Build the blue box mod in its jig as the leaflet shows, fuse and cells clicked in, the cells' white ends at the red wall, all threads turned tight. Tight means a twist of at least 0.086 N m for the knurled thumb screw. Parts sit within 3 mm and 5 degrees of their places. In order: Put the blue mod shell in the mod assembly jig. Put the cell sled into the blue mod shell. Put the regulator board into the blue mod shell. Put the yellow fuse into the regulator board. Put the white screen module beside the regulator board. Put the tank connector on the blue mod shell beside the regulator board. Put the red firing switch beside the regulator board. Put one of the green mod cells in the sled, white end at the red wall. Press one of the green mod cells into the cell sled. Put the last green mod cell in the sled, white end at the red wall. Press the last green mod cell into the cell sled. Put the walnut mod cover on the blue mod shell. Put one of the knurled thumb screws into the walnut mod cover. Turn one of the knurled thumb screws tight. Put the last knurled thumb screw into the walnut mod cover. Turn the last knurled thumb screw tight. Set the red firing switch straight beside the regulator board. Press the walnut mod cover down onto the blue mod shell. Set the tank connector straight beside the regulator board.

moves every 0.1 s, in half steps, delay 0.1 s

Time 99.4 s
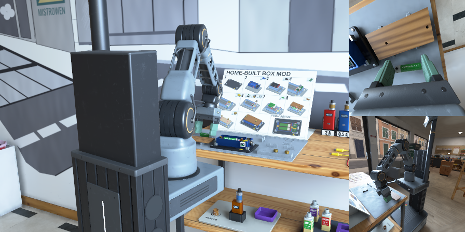C513 R528608620482596478424501565064e514508568

hold
R500500500500500500493
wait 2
R500494500
R502484499
R505464494500498500500
R510446483500496500500
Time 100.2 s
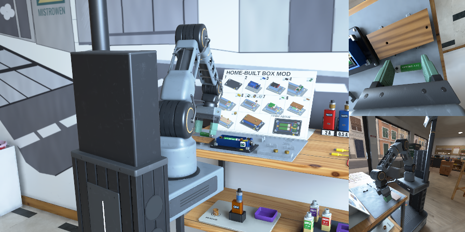C513 R528607620482596478424501565064e514508568

R522446455500494500500
R538456428500490500500
R553472405500486500500
R560488393498484501500
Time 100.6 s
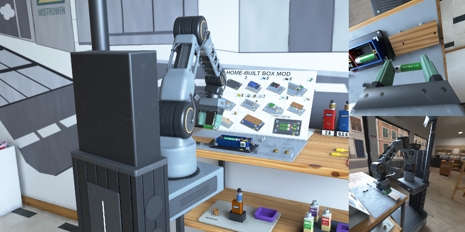C513 R532596612483596478421500561064e513501558

R557500392498486501500
R553502400499486498500
R539508429499490498500
R522514458497494499500
